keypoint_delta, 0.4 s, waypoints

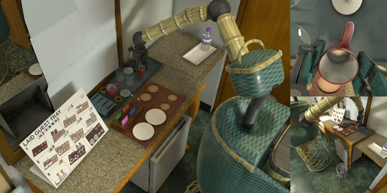R -26 1316 1446, 0 100 0, 77 0 64, 57. Base. Camera 2178, 0 74 68, 100 0 0

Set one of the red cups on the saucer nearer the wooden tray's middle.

R517464438496501519505500481 B500500500
